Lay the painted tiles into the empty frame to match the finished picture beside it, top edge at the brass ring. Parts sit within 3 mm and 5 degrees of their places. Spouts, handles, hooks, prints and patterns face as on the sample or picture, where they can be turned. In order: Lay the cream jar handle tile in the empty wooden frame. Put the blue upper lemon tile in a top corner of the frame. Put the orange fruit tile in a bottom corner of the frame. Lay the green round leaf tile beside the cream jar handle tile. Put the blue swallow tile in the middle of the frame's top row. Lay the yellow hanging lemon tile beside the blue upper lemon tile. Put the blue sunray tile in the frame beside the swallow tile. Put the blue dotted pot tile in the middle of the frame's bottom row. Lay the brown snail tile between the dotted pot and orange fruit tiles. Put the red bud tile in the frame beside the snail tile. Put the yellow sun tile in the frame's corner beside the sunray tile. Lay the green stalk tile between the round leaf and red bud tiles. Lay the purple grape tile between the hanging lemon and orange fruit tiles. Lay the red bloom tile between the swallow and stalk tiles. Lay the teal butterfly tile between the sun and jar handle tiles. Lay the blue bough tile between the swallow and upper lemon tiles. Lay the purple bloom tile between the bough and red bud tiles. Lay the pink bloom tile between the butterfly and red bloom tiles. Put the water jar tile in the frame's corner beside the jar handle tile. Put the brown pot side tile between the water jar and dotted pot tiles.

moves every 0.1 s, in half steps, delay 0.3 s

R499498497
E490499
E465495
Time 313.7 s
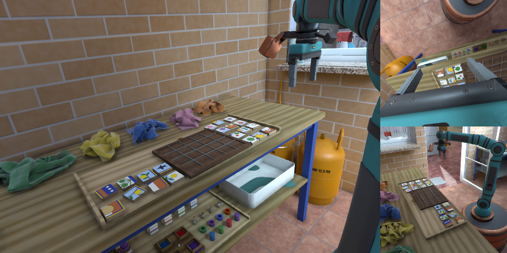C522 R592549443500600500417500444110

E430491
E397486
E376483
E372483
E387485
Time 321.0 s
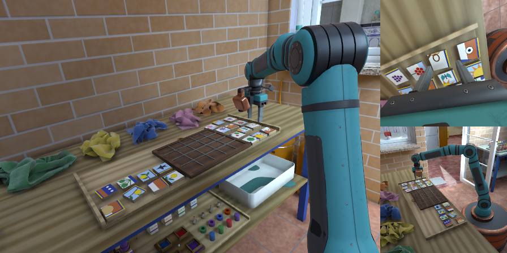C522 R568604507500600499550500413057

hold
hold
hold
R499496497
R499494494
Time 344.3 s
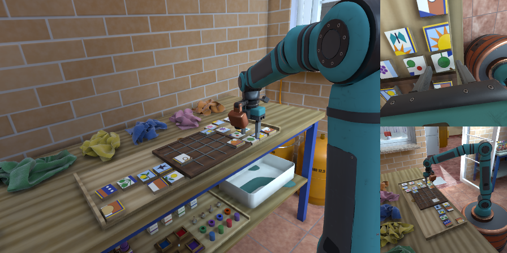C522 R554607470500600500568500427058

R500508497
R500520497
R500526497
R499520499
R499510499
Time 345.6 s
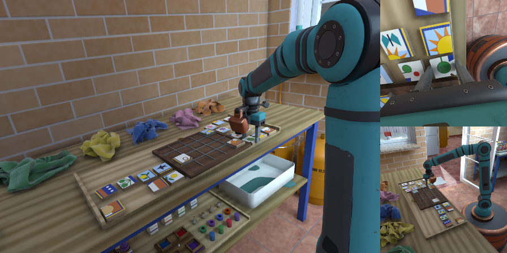C522 R554613471500600500569500427053

R497452497
R484438491
R464442483
R435458469500502500500
R410470459500504500500
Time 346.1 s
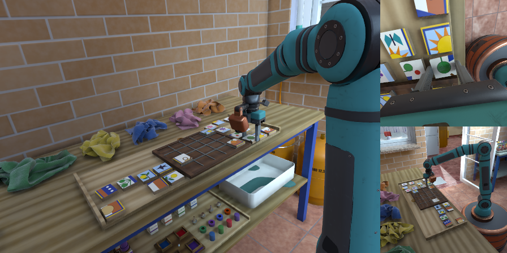C522 R554610471500600500569500427053

R387484448
R373492443500504500500
R365498440500504500500
R364498436500506503500
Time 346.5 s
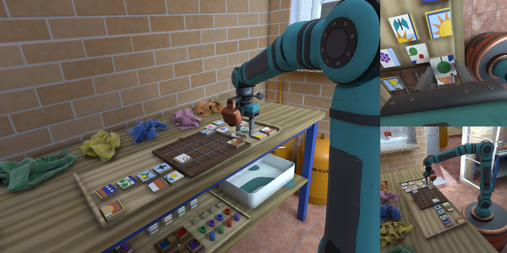C522 R545602467500600500568500426053

R364498436
R367500437500504503500
R376506444499504502500
R393514453
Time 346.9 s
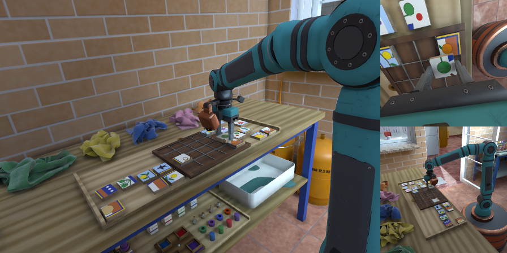C522 R522601457501600500566499425053

R419520463499502502500
R444522474
R469516485
R488508493
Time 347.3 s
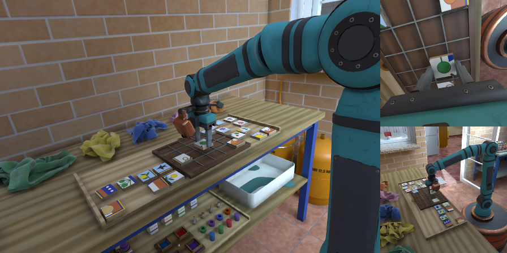C522 R501602447501600500564500423053

hold
hold
hold
hold
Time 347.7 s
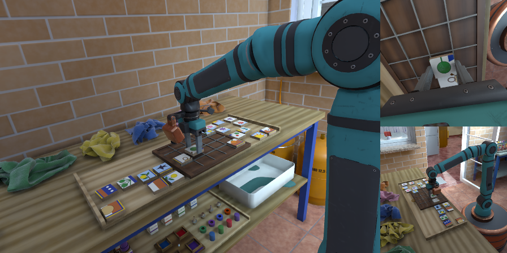C522 R493606444500600500563500423053

hold
hold
R503498500
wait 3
R500502497
R500508497
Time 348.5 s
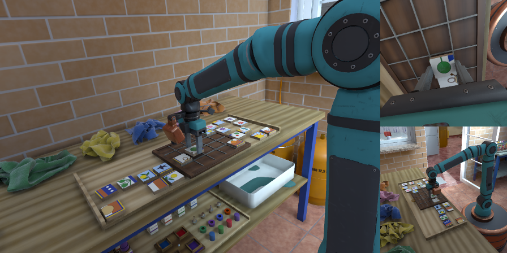C522 R493606444500600500563500423053

R500512497
R500512497
R500512500
R500510500
R501506498500502500500
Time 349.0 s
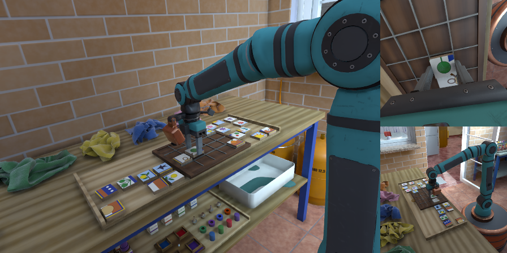C522 R493607444500600500563500423053

R501502498
hold
hold
R501500498500500500510
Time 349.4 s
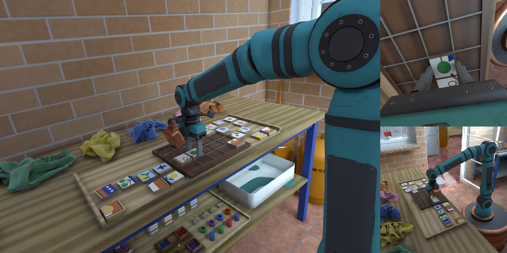C522 R493610444500600500563500423053

R501500498500500500505
hold
hold
R500494497
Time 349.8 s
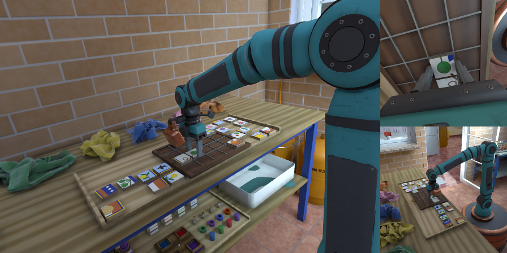C522 R493610444500600500563500422063

R500482497
R498470496
R489464491
R474466481
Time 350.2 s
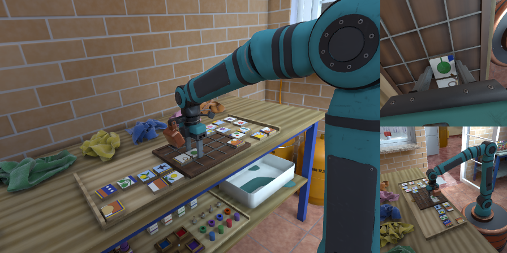C522 R493610444500600500563500422058

R450476467
R430484454500502500500
R410492443
R401498438500504500500
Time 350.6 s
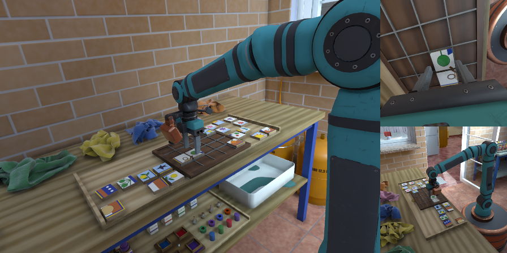C522 R490604442500600500563500422058

R405506440
R417514447
R438522459
R456526471
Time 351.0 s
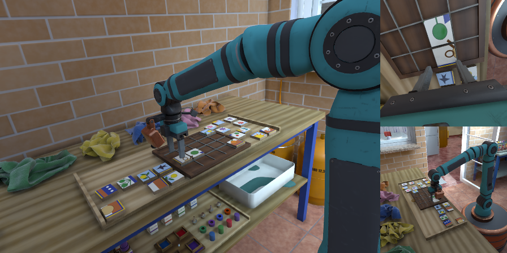C522 R475603433501600500561500421058

R478518483
hold
R500498497
hold
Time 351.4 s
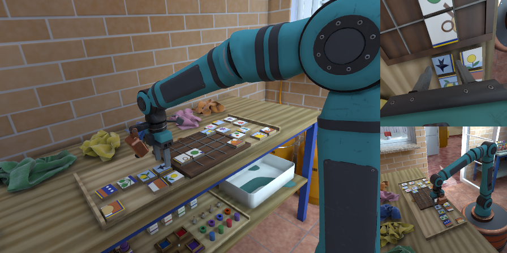C522 R464607426501600500561500421058

hold
R501510498
R501520498
R501526498
R503520500
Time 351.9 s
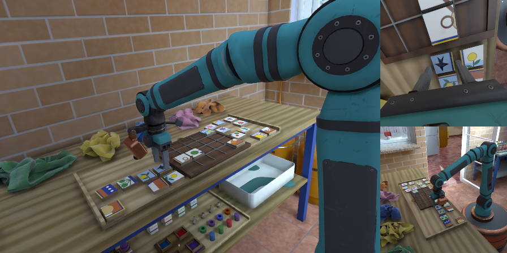C522 R463608425500600500561500421058

R503512500
R503506500
hold
R501500498500502500488
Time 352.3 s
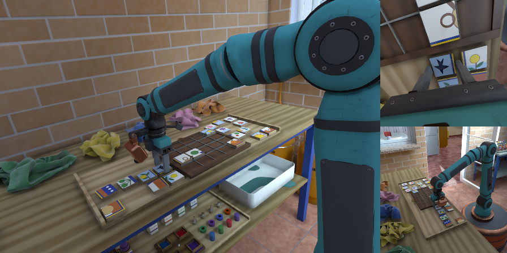C522 R463611425500600500561500421058

hold
hold
hold
R500494500
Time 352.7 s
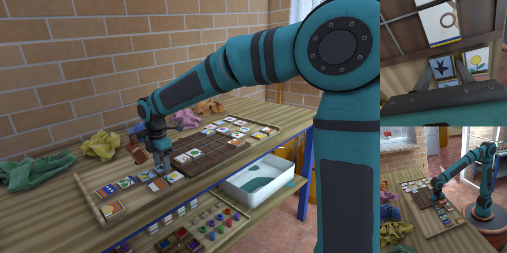C522 R463613425500600500561500421053

R500474500500500500490
R502452501
R505440506502512501500
R509444514502528501500
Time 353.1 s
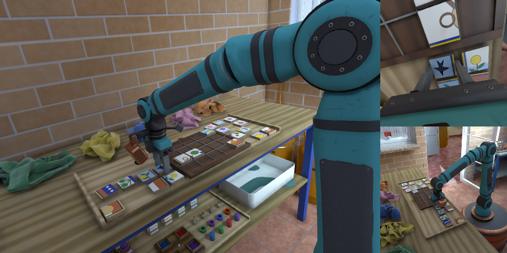C522 R463613425500600500560500420053

R516456529500554500500
R521470540500574500500
R526484553500592500500
R526492558500602500500
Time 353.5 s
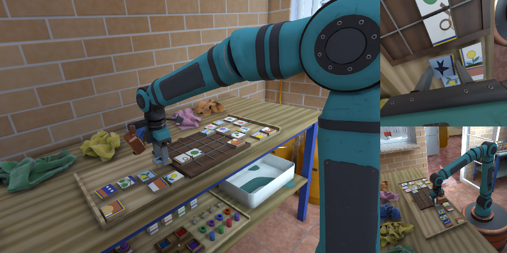C522 R464604427500600500552500415053

R531496561500608500500
R529498562500612500500
R532498561502612500500
R529498563502612499500
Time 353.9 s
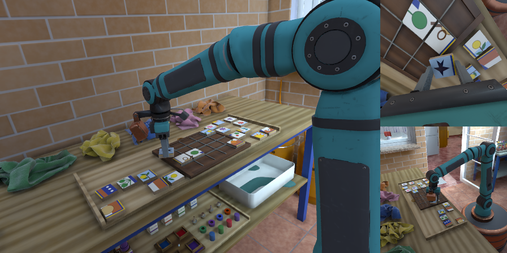C522 R468601436500600499499499400053

R529496562502610499500
R529498563502610499500
R529498561501610499500
R530496561501612498500
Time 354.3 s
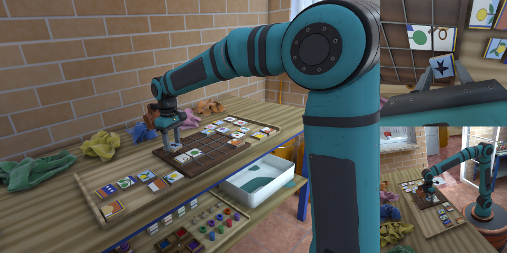C522 R473601447499600500436499423053

R530498562500612500500
R530498561500612500500
R529498562500612500500
R529500561500610498500
